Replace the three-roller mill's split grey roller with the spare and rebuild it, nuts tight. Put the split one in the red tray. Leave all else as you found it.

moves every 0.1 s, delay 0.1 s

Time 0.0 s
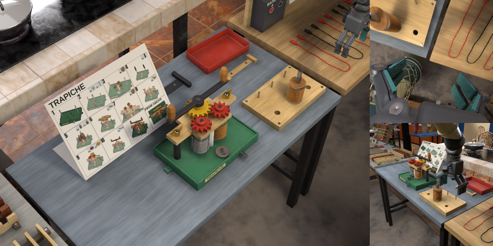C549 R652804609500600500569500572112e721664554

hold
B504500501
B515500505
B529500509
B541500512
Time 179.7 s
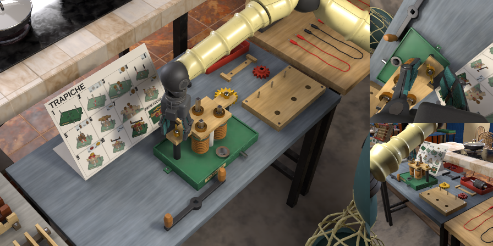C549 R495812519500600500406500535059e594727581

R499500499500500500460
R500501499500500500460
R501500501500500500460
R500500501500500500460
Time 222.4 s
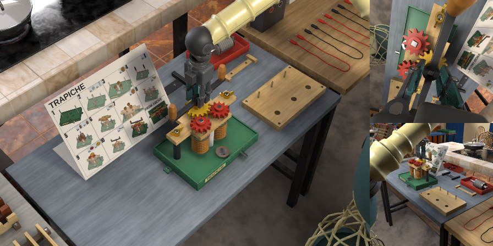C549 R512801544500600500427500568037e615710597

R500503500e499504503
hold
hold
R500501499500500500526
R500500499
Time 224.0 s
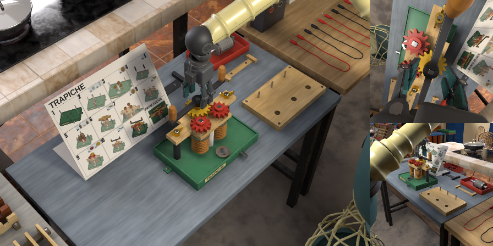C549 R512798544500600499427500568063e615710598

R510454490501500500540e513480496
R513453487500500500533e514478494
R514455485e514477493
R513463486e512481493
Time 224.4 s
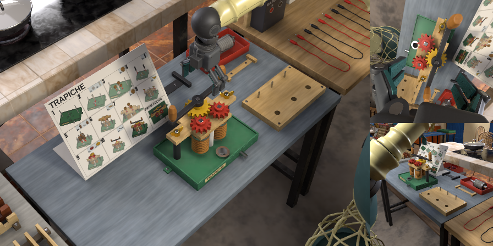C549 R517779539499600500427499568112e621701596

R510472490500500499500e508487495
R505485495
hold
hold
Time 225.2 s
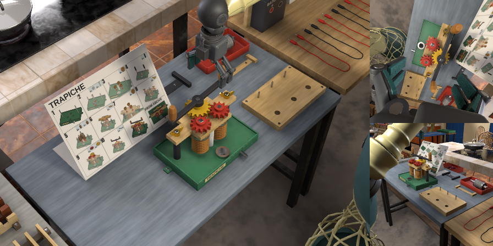C549 R520769536500600500427500568112e625695593

hold
hold
hold
hold
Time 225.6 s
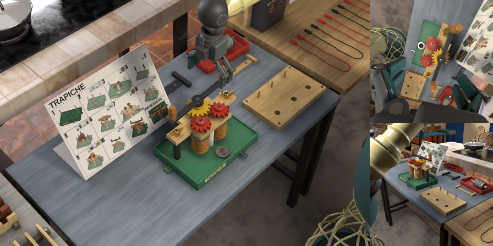C549 R520769536500600500427500568112e625695593

done
